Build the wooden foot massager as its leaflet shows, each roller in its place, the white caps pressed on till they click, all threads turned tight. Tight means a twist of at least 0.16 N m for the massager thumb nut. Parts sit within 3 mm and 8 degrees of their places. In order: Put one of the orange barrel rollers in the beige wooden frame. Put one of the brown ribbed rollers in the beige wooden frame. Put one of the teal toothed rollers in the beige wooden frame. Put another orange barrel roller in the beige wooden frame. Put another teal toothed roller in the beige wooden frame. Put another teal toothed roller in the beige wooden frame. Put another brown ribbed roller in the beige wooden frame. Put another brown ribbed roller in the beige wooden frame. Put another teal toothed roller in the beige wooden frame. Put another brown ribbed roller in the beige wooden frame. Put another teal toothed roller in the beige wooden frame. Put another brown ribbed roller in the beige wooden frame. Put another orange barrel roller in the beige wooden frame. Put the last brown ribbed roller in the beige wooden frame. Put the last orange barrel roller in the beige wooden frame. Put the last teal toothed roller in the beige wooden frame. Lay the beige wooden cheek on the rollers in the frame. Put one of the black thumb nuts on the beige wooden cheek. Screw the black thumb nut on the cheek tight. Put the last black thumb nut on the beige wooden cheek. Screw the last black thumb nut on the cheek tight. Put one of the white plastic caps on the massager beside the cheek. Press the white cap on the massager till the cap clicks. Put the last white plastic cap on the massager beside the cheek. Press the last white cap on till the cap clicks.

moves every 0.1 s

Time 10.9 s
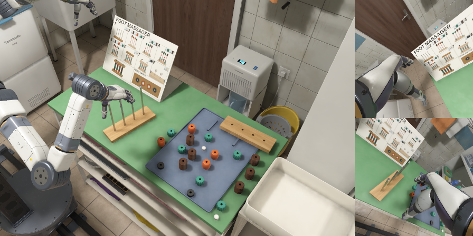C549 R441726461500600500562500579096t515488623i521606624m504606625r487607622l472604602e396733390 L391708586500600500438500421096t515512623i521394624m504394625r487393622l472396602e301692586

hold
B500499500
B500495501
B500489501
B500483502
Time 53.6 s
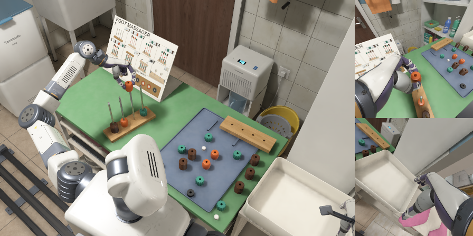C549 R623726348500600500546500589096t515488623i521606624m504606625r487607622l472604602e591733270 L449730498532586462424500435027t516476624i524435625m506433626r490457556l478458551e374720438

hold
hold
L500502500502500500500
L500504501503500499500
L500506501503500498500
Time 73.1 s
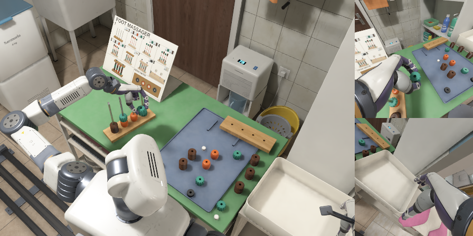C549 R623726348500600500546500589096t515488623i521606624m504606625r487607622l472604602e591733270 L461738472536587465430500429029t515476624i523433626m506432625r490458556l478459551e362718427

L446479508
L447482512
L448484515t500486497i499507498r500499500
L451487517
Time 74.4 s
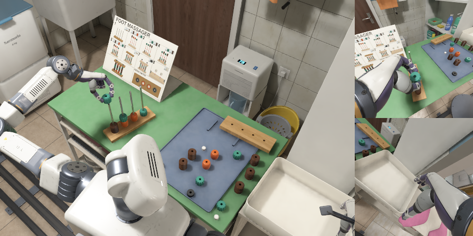C549 R623726348500600500546500589096t515488623i521606624m504606625r487607622l472604602e591733270 L428732481535587465430500429029t515477624i523434625m506433625r490457556l478458551e352709413

L502502501503500503500
L502502500503500503500
L502504500502500503500
L501505500502500502500
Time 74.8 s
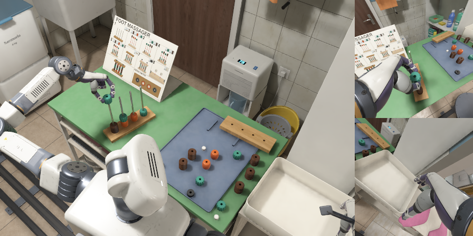C549 R623726348500600500546500589096t515488623i521606624m504606625r487607622l472604602e591733270 L429733481532589468430500429029t515477624i523434625m506433625r490457556l478458551e352709413

L501507500
L500511500t499485497
L500520500
L500530500
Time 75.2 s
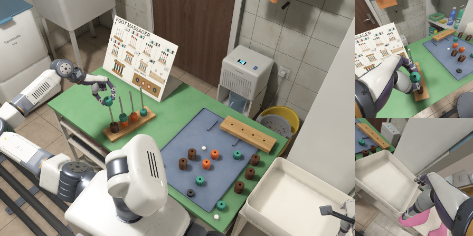C549 R623726348500600500546500589096t515488623i521606624m504606625r487607622l472604602e591733270 L429738481531590469430500429029t514477624i523434625m506432625r490457556l478458551e351709413

L500542500
L500551500
L500555500
L499552500
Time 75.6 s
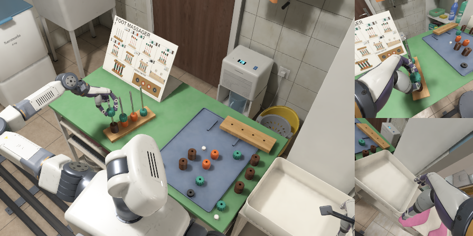C549 R623726348500600500546500589096t515488623i521606624m504606625r487607622l472604602e591733270 L429756481531590469430500429029t513477624i523434625m506432625r490457556l478458551e351709412

L499542500
L500530500
L500517500
hold
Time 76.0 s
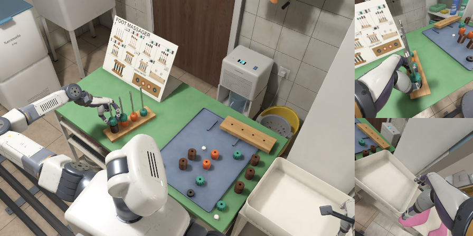C549 R623726348500600500546500589096t515488623i521606624m504606625r487607622l472604602e591733270 L429769481531590469430500429029t513477624i523434625m506432625r490457556l478458551e352710413

Lt502485496
hold
hold
L500500500t500493499i500503499m500504499
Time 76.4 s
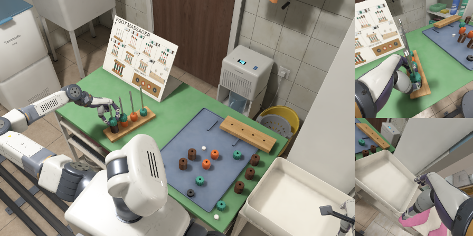C549 R623726348500600500546500589096t515488623i521606624m504606625r487607622l472604602e591733270 L429769481531590469430500429029t514477624i523434625m506432625r490457556l478458551e352710413

Lt499500500i500501500m500500501
Lt499502500i500498500m500498500
L499497501t500504500i500496500m500496500
L495491505t500509500i500488500m500489499r500501502l500501501
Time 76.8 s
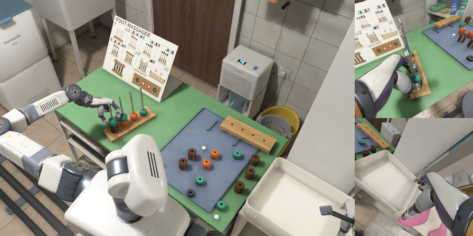C549 R623726348500600500546500589096t515488623i521606624m504606625r487607622l472604602e591733270 L429769481531590469430500429033t514479624i524432625m506430626r490457556l478458551e352710413

L490482510t501508500i500488500r500501504l501503503
L485471515t501504500i500492500l501502505
L484461516500501500500i500498500m500498500r500501506
L489450512r500501505l500500502
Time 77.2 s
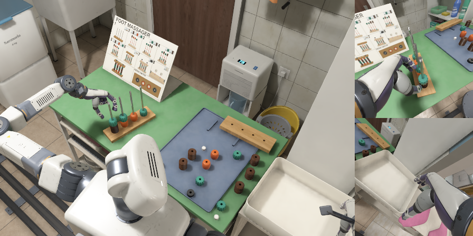C549 R623726348500600500546500589096t515488623i521606624m504606625r487607622l472604602e591733270 L424759486531590469430500429050t514486624i524421625m506421625r490459561l479461555e352710413

L497443505499502499500r500501505l500500502
L507440498499503499500r500500502
L516445493499503499500r500500502l500500502
L532461487499503500500
